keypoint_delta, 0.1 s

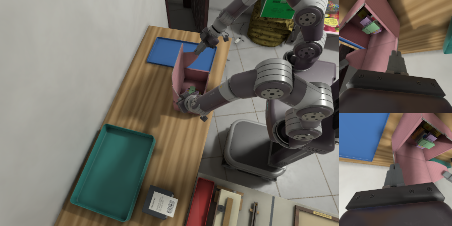R 59 853 745, -61 77 -20, 34 3 -94, 2. L -34 855 458, -37 77 52, -83 -3 -56, 2. Base. Camera 1056, -10 90 42, 99 11 0

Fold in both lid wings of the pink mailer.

R517509466489492526480492532 L533509518477492485465492485 B500500500
